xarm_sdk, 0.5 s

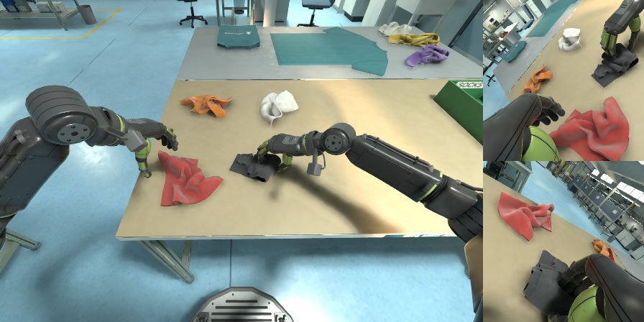R 503 -90 836, 10 21 -97, 46 86 24, 38, tips 15 21 124, 21 74 125, 4 73 125, -13 74 122, -28 76 109. L 422 198 958, -1 0 -100, -91 41 1, 80, tips 15 1 124, 20 -94 125, 4 -94 125, -13 -95 122, -27 -95 107. Base. Head 0 50. Camera 99 1 1335, 64 0 -77, 0 -100 0
right.set_servo_cartesian([503.2, -90.2, 835.9, 166.3, -0.6, 152.2])
right.set_gripper_position(334)
right.move_thumb(14.8, 20.7, 123.9)
right.move_index(21.0, 73.7, 124.9)
right.move_middle(3.8, 73.1, 124.9)
right.move_ring(-12.7, 74.2, 121.7)
right.move_little(-27.8, 75.8, 109.1)
left.set_servo_cartesian([421.9, 198.1, 958.5, 179.6, 0.1, -114.3])
left.set_gripper_position(708)
left.move_thumb(14.6, 0.8, 124.4)
left.move_index(20.5, -94.3, 125.1)
left.move_middle(3.9, -94.1, 124.9)
left.move_ring(-12.7, -94.7, 122.0)
left.move_little(-27.2, -94.9, 107.1)
base.move(0.0, 0.0, 0.0)
head.move(0.1, 50.0)

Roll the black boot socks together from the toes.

right.set_servo_cartesian([504.0, -87.5, 819.1, 166.3, -0.6, 152.2])
right.set_gripper_position(198)
right.move_thumb(15.9, 33.4, 121.9)
right.move_index(21.0, 67.6, 124.8)
right.move_middle(3.8, 70.0, 124.7)
right.move_ring(-12.7, 69.2, 121.7)
right.move_little(-27.8, 70.8, 109.1)
left.set_servo_cartesian([421.8, 198.0, 958.5, 179.6, 0.1, -114.3])
left.set_gripper_position(707)
left.move_thumb(14.7, 0.2, 124.4)
left.move_index(20.4, -94.1, 125.1)
left.move_middle(3.9, -94.0, 124.9)
left.move_ring(-12.7, -94.8, 122.0)
left.move_little(-27.3, -95.7, 106.7)
head.move(0.0, 50.0)
